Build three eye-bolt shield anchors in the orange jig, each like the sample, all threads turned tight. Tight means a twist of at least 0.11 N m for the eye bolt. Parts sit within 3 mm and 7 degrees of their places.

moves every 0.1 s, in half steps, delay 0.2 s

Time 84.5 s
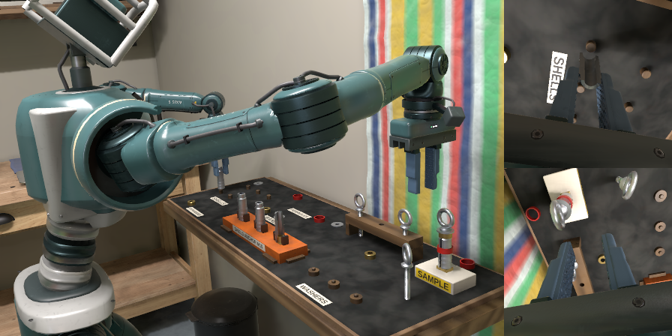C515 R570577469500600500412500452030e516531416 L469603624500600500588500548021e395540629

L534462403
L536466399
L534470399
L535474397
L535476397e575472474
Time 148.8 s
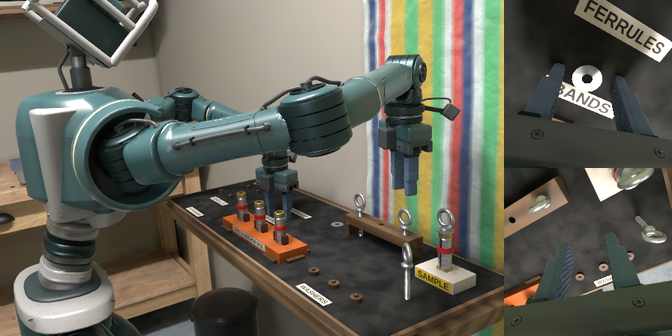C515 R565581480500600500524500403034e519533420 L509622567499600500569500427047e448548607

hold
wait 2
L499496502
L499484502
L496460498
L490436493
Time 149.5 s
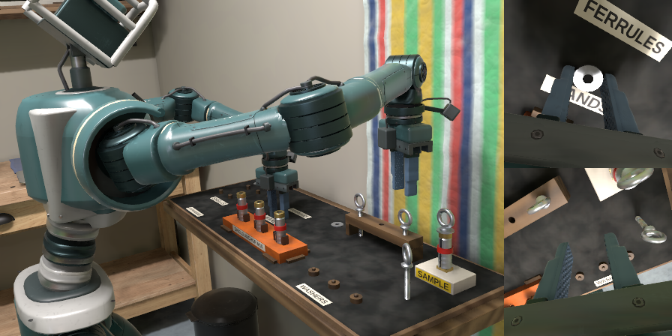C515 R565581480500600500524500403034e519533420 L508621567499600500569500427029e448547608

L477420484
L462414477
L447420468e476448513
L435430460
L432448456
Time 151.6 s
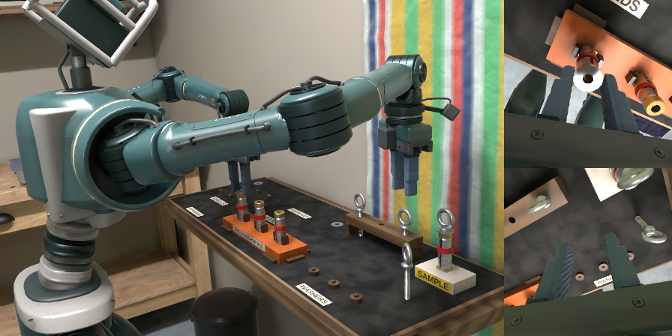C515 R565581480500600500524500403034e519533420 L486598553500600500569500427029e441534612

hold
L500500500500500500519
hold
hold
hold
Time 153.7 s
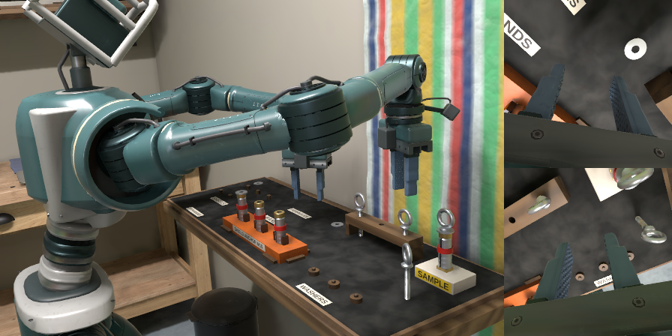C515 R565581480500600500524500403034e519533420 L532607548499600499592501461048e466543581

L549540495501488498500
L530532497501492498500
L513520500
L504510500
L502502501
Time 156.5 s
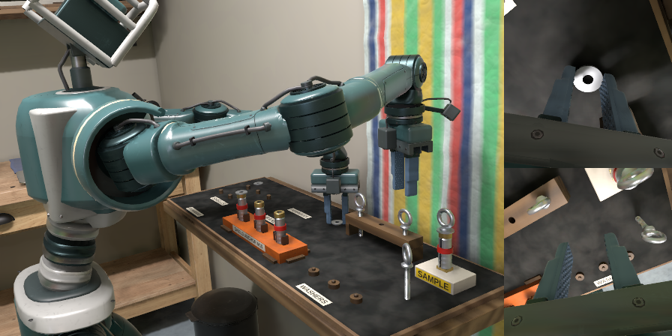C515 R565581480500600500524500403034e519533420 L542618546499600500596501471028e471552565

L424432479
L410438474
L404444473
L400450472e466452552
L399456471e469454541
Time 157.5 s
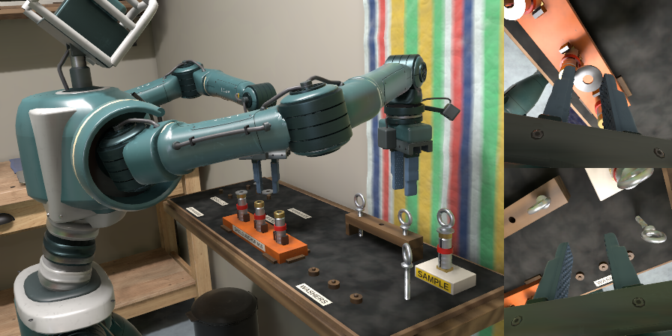C515 R565581480500600500524500403034e519533420 L499593534501600500596500471028e456529595

hold
L498502499
hold
hold
L500506500497500501500
L500514500
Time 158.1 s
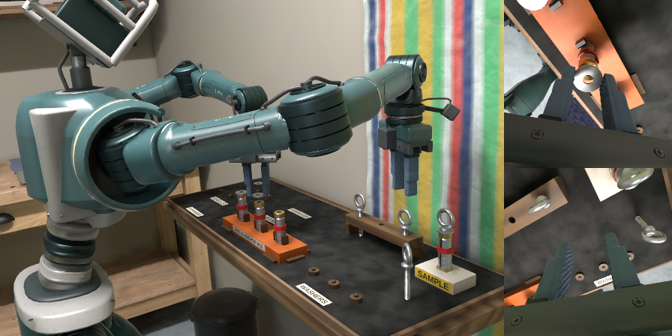C515 R565581480500600500524500403034e519533420 L497594533500600500596500471028e456530595

L502516501
L500514500
L500510500
L500506500
hold
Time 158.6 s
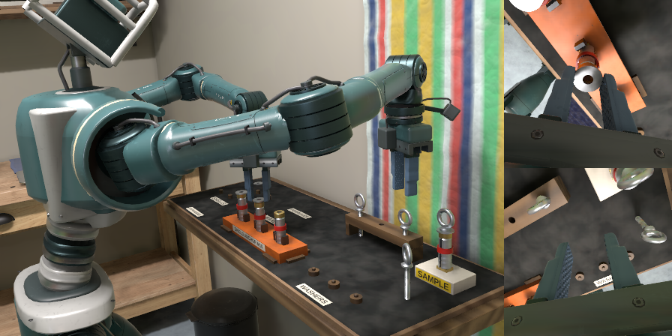C515 R565581480500600500524500403034e519533420 L497598533500600499596500471028e456532595

L500502500
hold
hold
L500500500500500500520
hold
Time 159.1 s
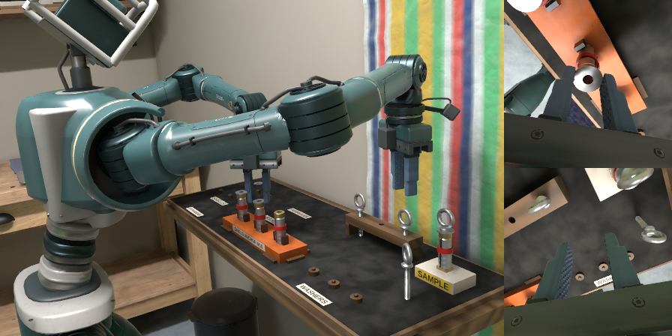C515 R565581480500600500524500403034e519533420 L497598533500600499596500471028e457532595

hold
hold
L499498502
L500486504
L500474513500502500500
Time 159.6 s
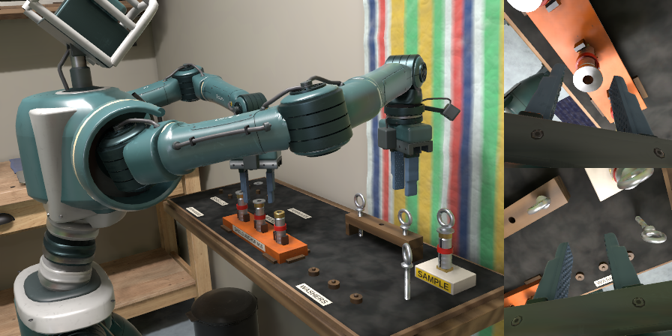C515 R565581480500600500524500403034e519533420 L497598533500600499596500471048e456532595

L499474544500506500500
L497482574500510500500
L499492598500512500500
L499500606500514500500
L499508611500516500500e443508553
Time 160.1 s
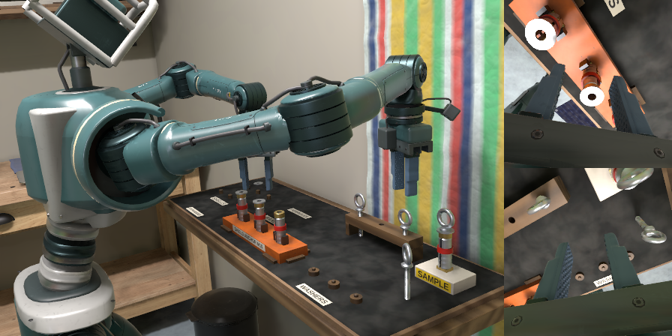C515 R565581480500600500524500403034e519533420 L497593548500600499594500465048e448531605

L499512611502516501500
L499514611502514501500
L499518611500514500500
L499520611501514498500
L500520609503514499500
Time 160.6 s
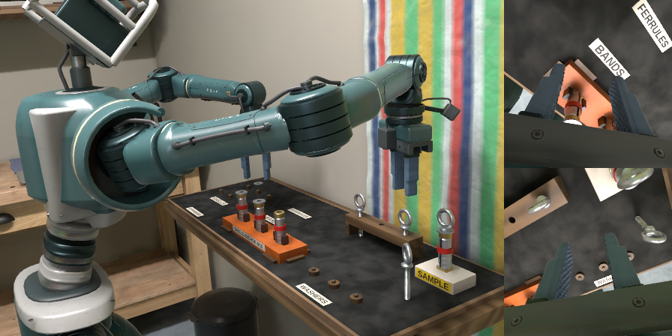C515 R565581480500600500524500403034e519533420 L496596578499600499588500452048e433535618

L499522608502514501500
L499522608500514500500
L500524609500514500500
L500524609503514499500e478510509
L500526609503514499500e486512506
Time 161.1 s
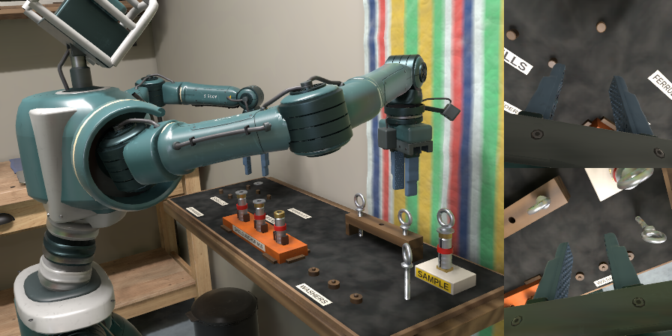C515 R565581480500600500524500403034e519533420 L496603607500600499581500441048e423540623

L501528607501514498500e494512504
L499532606500514500500e502520501
L501532603502514501500e511524496
L501532589502512501500e517518493
L502530574501510498500
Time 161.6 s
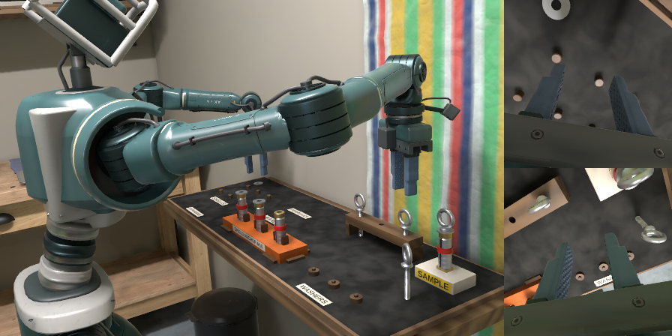C515 R565581480500600500524500403034e519533420 L495611636499600499573500432048e422545624

L502524550501508498500
L499522529
L501512512
hold
hold
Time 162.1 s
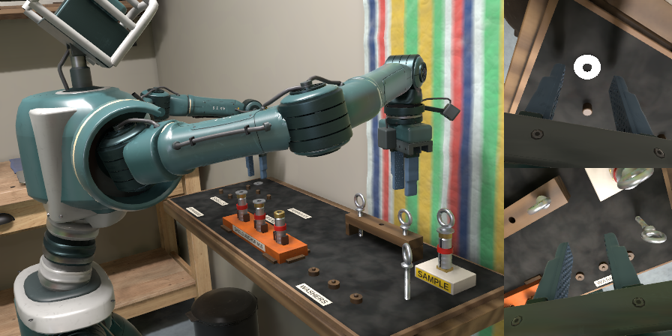C515 R565581480500600500524500403034e519533420 L495617648500600499569499428048e426549622

hold
L499508502
L500518500500502500500
L500524500
L500522500
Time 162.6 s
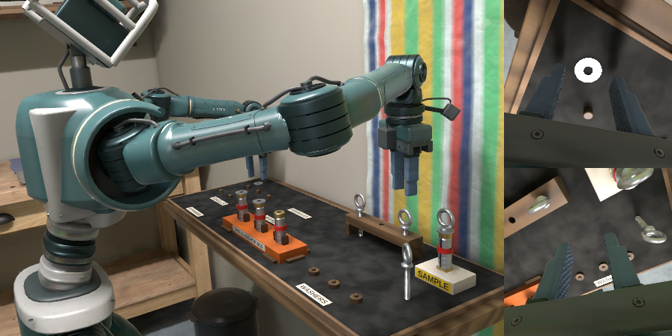C515 R565581480500600500524500403034e519533420 L495619648500600499569500427048e426549622

L500516500
L500512500
hold
hold
hold
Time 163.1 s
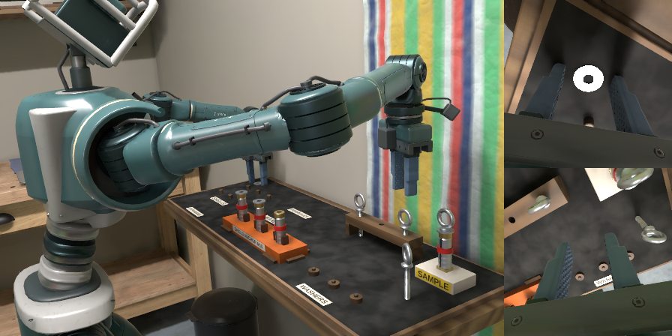C515 R565581480500600500524500403034e519533420 L495622649500600500569500427048e427551622

L500504500500500500479
hold
hold
hold
hold
hold
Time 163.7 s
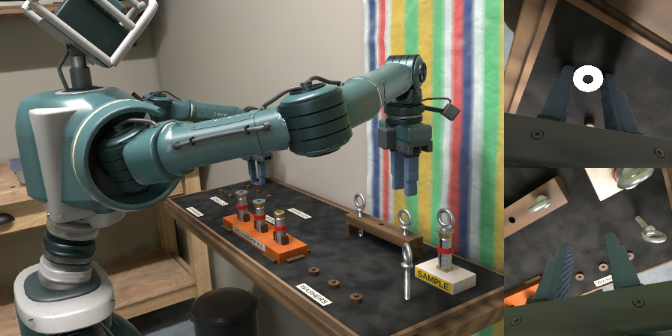C515 R565581480500600500524500403034e519533420 L495622649500600500569500427029e427551622

L502496496
L502484492
L502470477
L503464448
L507466421
L509468404
L508470397
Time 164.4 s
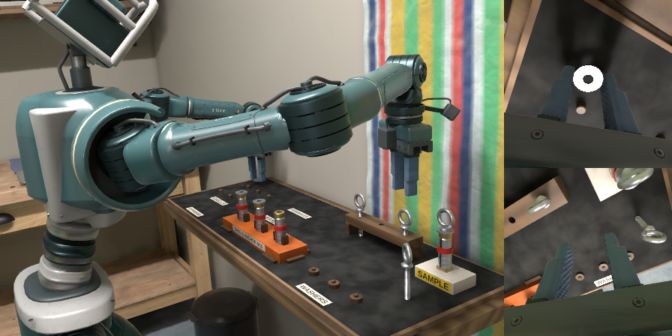C515 R565581480500600500524500403034e519533420 L496616641500600500568500427029e424547623

L508472393
L510474393
L510476393e520482490
L509476395e527478486
L507476394
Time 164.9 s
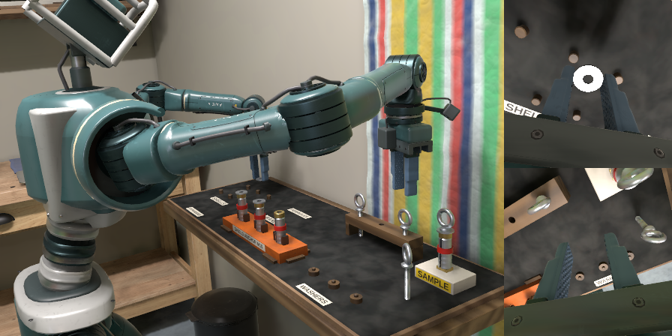C515 R565581480500600500524500403034e519533420 L498609613500600500569500427029e426542622

L508478393
L510480393
L510480393
L510480393
L510480393
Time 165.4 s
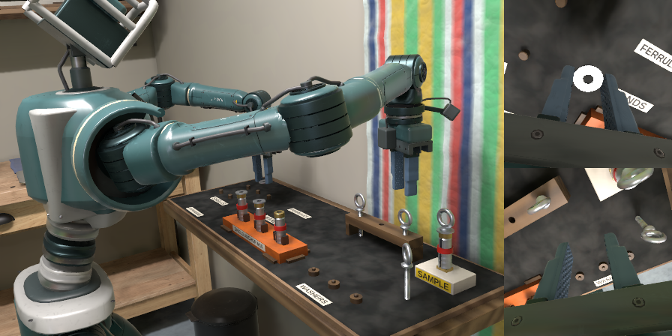C515 R565581480500600500524500403034e519533420 L501602581500600500568500427029e436538616

L509482395e553482455
L509482395e554480448
L510484393
L510484393
L508486393
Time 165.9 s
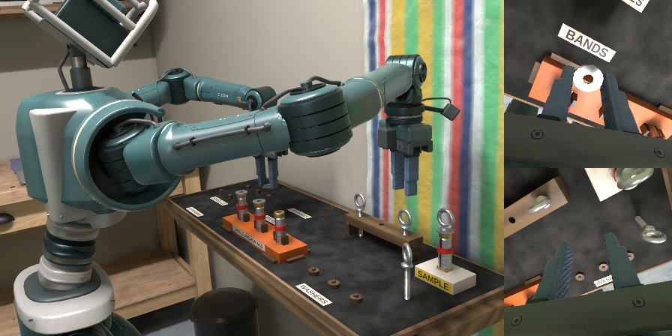C515 R565581480500600500524500403034e519533420 L504597555500600500568500427029e450534604

L510486393
L510488393
L508492402
L506496414
L506500436
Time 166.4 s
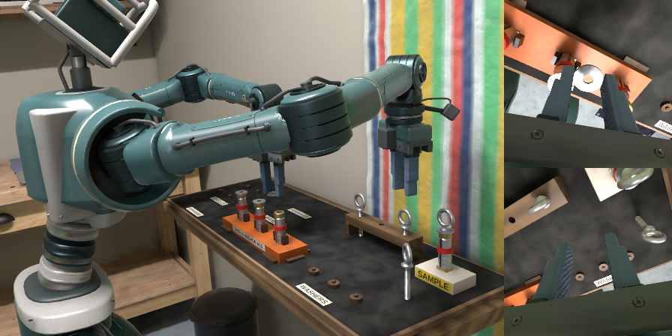C515 R565581480500600500524500403034e519533420 L506593526500600500568500427029e463532584

L505506458
L502508477
hold
hold
hold
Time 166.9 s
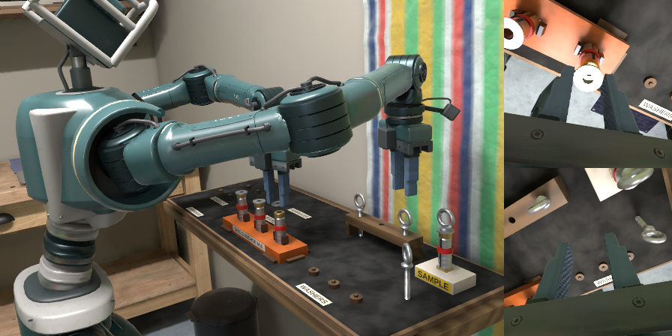C515 R565581480500600500524500403034e519533420 L507594513500600500568500427029e467533576

hold
L500508500
L500516500
L500518500
L501514498
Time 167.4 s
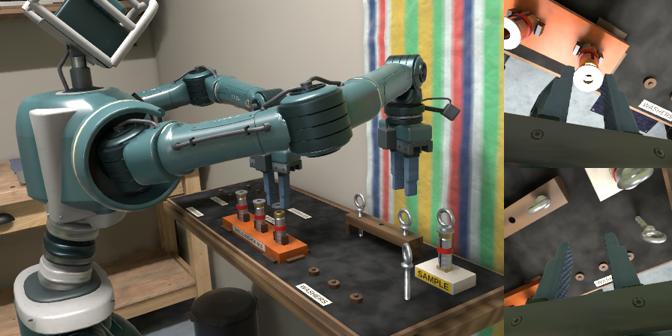C515 R565581480500600500524500403034e519533420 L507596514500600500568500427029e467534576

L501510498
hold
L500502500
hold
hold
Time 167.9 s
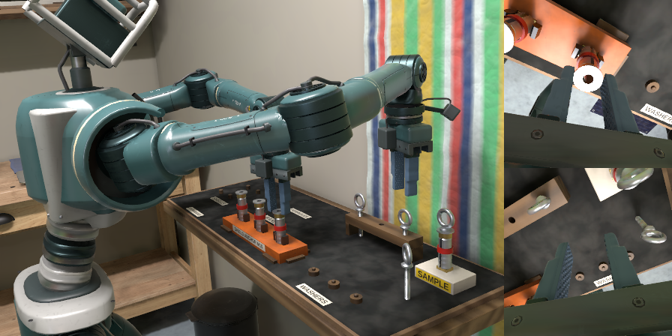C515 R565581480500600500524500403034e519533420 L507598513500600500568500427029e467535576

R500500500500500500491 L500502500499500502513
hold
hold
hold
L498492504
L497482510
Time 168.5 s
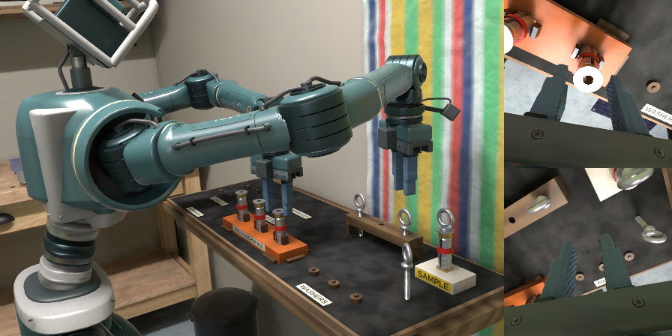C515 R565581480500600500524500403025e519533420 L507598513499600499568500427042e467536576

L489474528
L474474554e476476550
R500500500 L463478580
L459482593
L456486599
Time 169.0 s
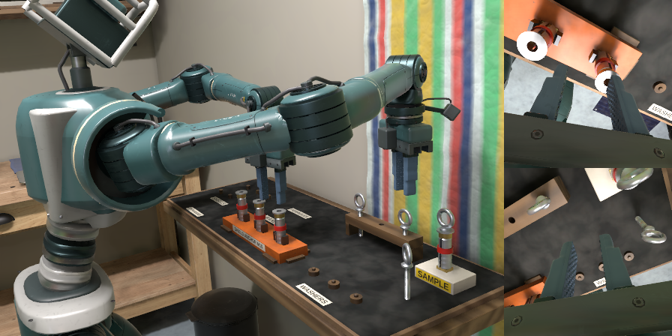C515 R565581480500600500524500403025e519533420 L502593524500600499568500427042e462531587

L454488600
R500496504500504500500 L453490602
R497488510500510500500 L455490602
R492486530500522500500 L456492601e419498565
R487490554500540500500 L456494601e413498560
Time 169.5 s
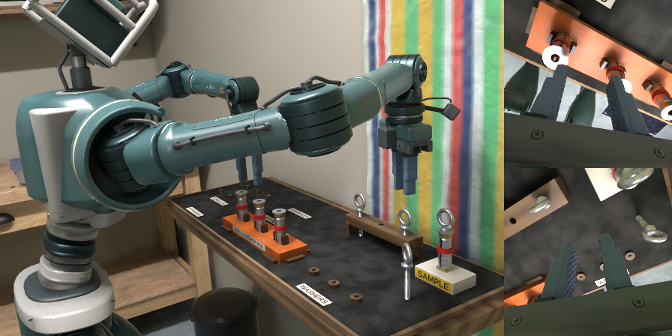C515 R565580481500600500521500402025e519533421 L490590551500600499568499427042e443531610

R483500576500558500500 L455494602
R480508591500570500500 L455496602
R478516596500576500500 L456498601
R477522598500576500500 L456500601
R478526596500576500500 L456502601
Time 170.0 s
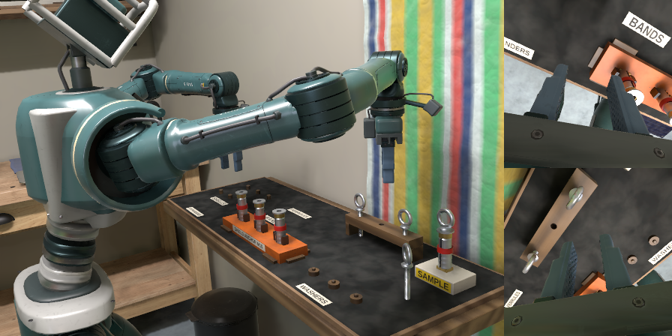C515 R560581501500600500468500405025e523531435 L478588579500600499568500427042e418533624

R478530591500574500500e506498574 L456504599e412514517
R480534582501566498500 L460506592e421510511
R486532566501552498500 L466508579
R489530546500538500500 L473512560
R494526526500522500500 L483516539
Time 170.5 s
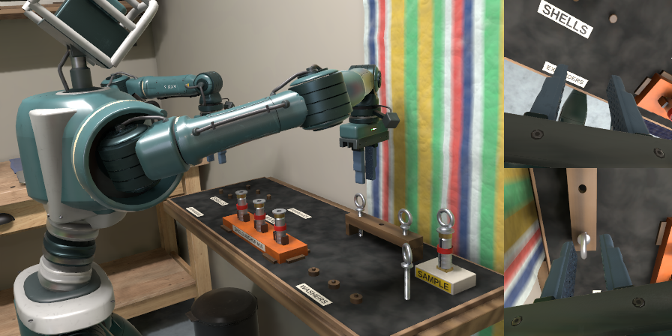C515 R554589524500600500419500442025e525531454 L466590604500600499568499427042e396537628

R499518511501510498500 L492512521
L497504507
L499500502501500498500
L500500500
hold
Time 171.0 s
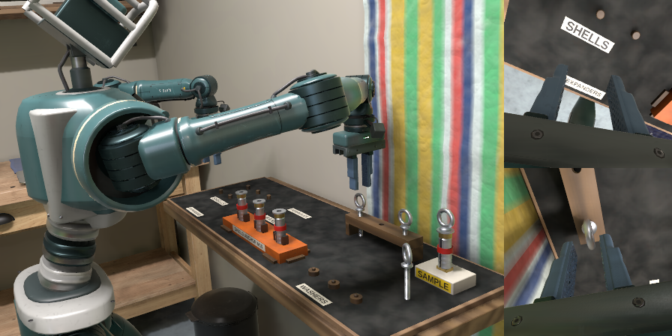C515 R554593527500600500413500451025e525533458 L464592609500600499568500427042e392539629

R498506499502500501500
R497518501502502501500
R497530501
R499536502500502500500
R500536500
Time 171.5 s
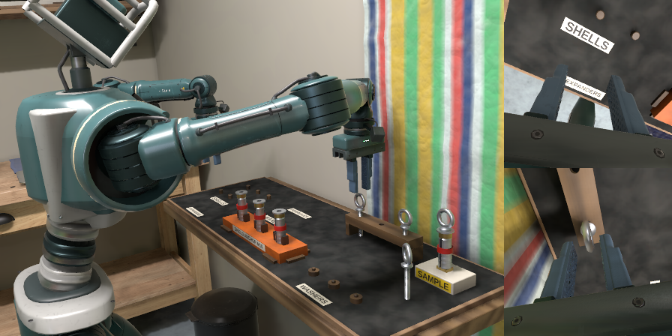C515 R553597527500600501412500452025e525535457 L464592609500600500568500427042e391539629

R500532500
R500522500
R500512500
R500506500
hold
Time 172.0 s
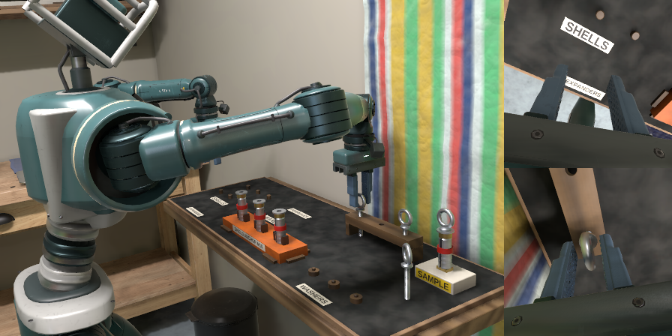C515 R553603527500600501412500452025e526538457 L464592609500600500568500427042e391539629

hold
hold
R500500500500500500482
hold
hold
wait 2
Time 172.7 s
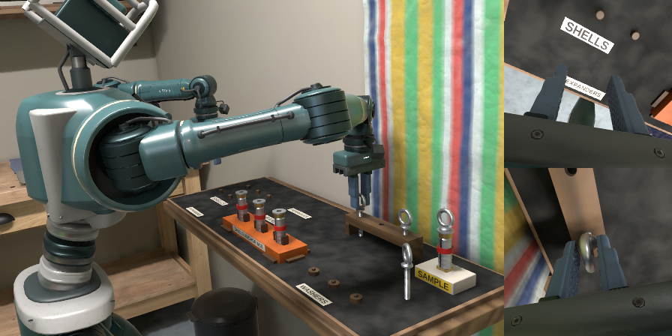C515 R553604527500600501412500452010e526538457 L464592609500600500568500427042e391539629

hold
R500494500
R500480500
R500458500
R498434499
R488418497
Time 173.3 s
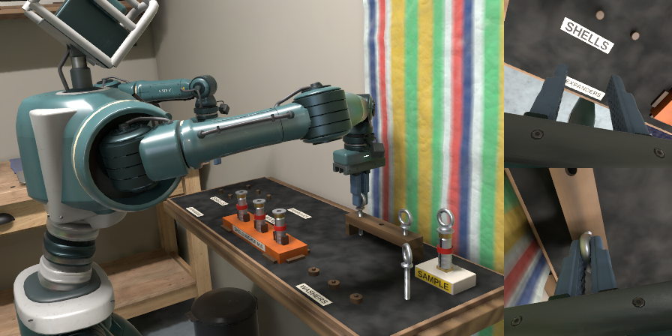C515 R553601527500600501412500452008e525536457 L464592609500600500568500427042e391539629

R469416491
R442426483e491454469
R421444475
R407462472
R400472472
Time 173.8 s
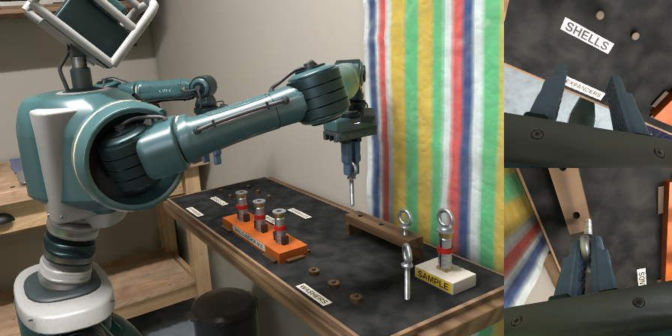C515 R545581525500600501412501452008e523526450 L464592609500600499568500427042e391539629

R399478471
R399484471
R407490472500500500500e490480475
R420498477e491482482
R440508482
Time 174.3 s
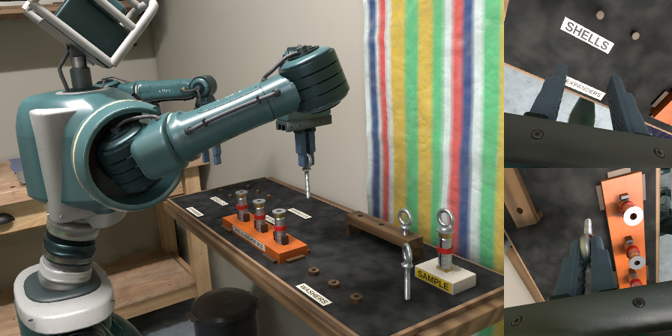C515 R518575517500600500412500452008e521521440 L464592609500600499568500427042e391539629

R463514489499500502500
R482514496
hold
hold
hold
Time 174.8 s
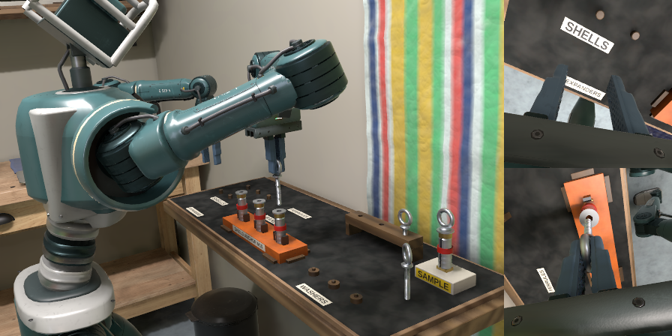C515 R506577513500600500412500452008e520520439 L464592609500600500568500427042e391539629

R500506500
R500512500502502501500
R500512500
R500510500
R500508500
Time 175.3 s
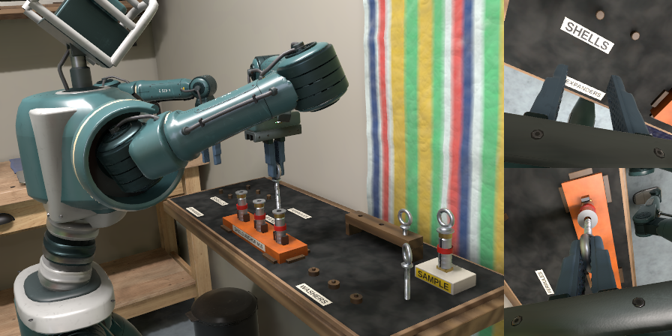C515 R506579513499600501412500453008e521521438 L464592609500600500568500427042e391539629

R500508500
R500508500
R500510500
hold
hold
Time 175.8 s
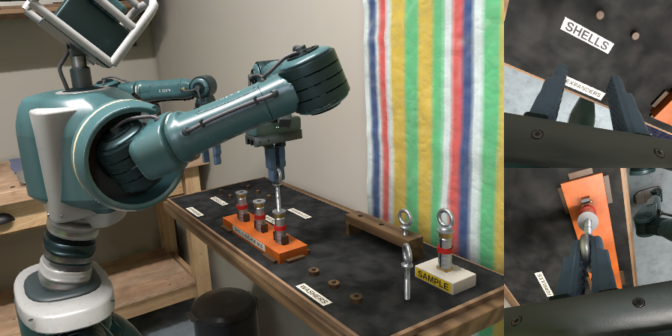C515 R506581513499600501412500453008e521522438 L464592609500600500568500427042e391539629

hold
R500506500
R500514500
R500522500
R500526500
R500528500
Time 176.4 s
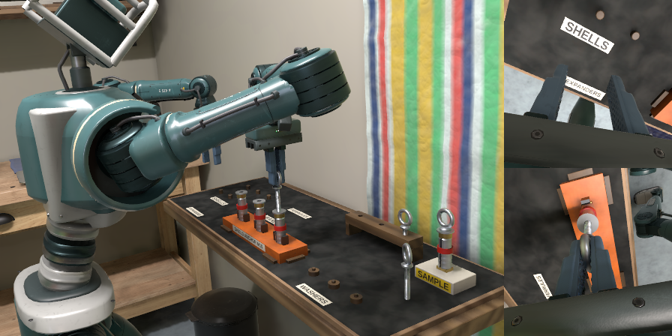C515 R506583513499600501412500453008e522523439 L464592609500600500568500427042e391539629

R500528500
R500526500
R500524500
R500518500
R500510500
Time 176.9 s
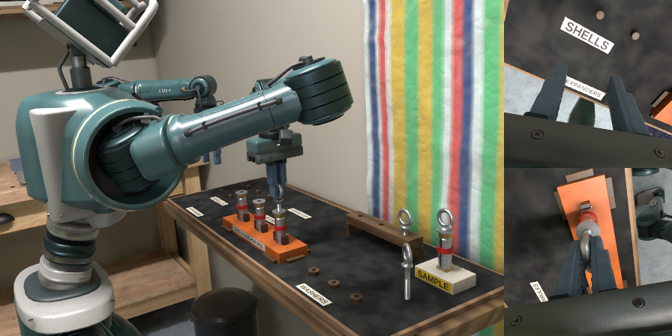C515 R506591513499600501412500453008e523527439 L464592609500600500568500427042e391539629

R500504500
hold
hold
hold
R500500500500502500500
R500500500500504500500
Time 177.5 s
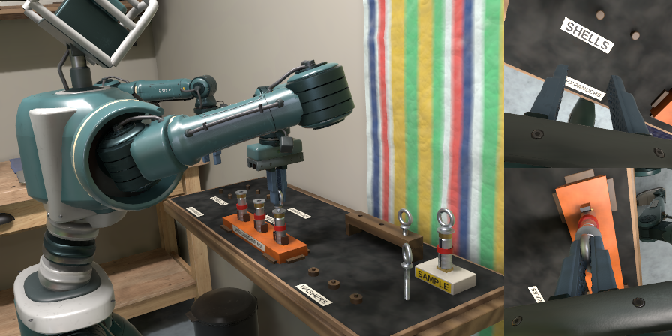C515 R506593513499600501412500453008e523528439 L464592609500600500568500427042e391539629

hold
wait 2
R500498500500498500500
R498498499500496500500
hold
R500500500
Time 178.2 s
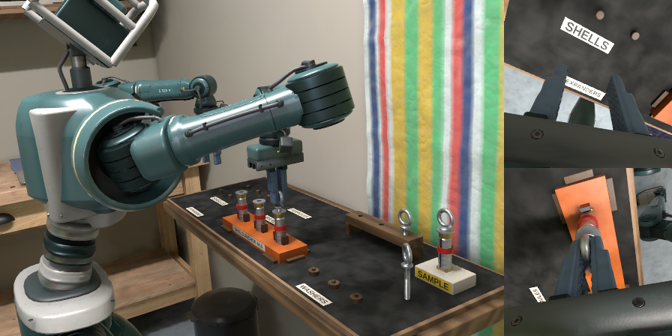C515 R506593513499600501411500454008e523528439 L464592609500600500568500427042e391539629

hold
hold
hold
R500500500500500500537
hold
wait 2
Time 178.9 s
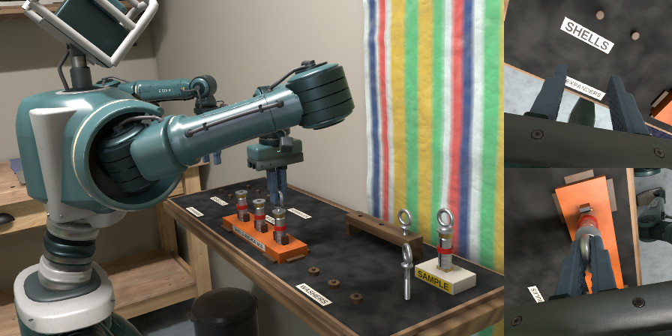C515 R506593513499600501412500453017e523528439 L464592609500600500568500427042e391539629

hold
hold
hold
hold
R500500500498486499500e499494502
R500500500498460499500
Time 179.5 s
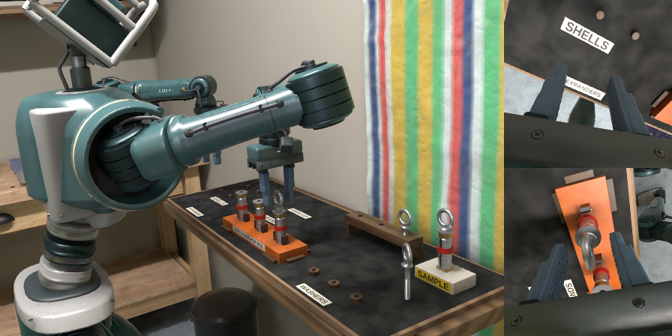C515 R506593513499600501412500453045e523528439 L464592609500600500568500427042e391539629

R499502502500428500500
R500502500500402500500
R500502500500386500500e503510499
R500502500500380500500
R500502500500380500500
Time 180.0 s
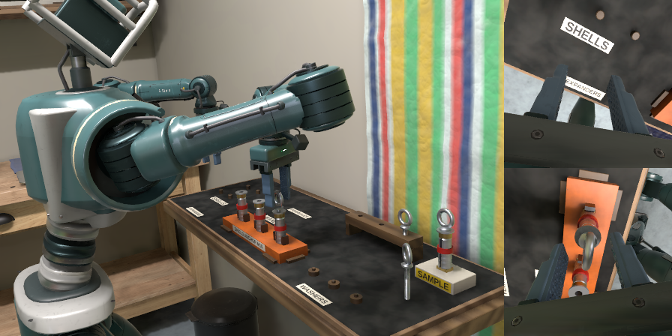C515 R506593513499600500453500412045e523530440 L464592609500600500568500427042e391539629

R500502500500380500500e503510499
R500502500500380500500
R500502500501380498500
R500502500501380498500
R500502500498380499500e502506501
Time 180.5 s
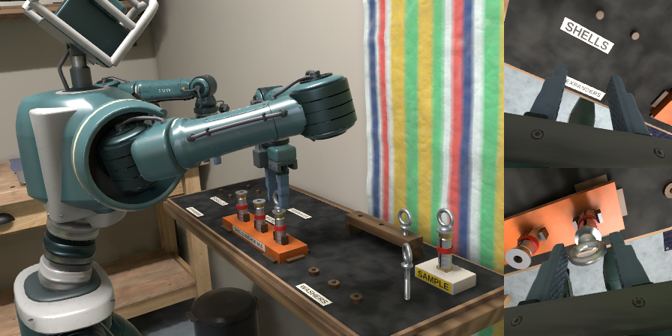C515 R506594513499600500559501419045e524533439 L464592609500600500568500427042e391539629

R500502500498392499500
R500502500500414500500
R500502500500444500500
R500500500500474500500
hold
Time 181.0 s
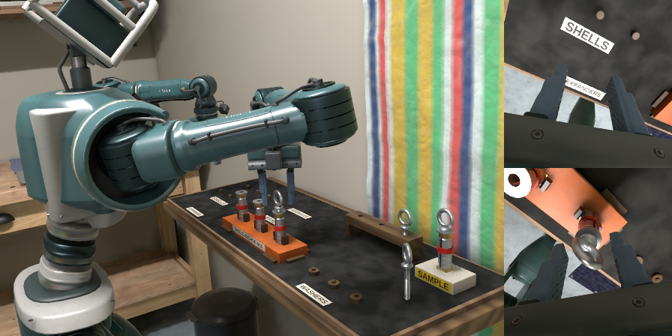C515 R506594513499600500600501500045e525535439 L464592609500600500568500427042e391539629

hold
hold
R500500500500502500462
hold
hold
hold
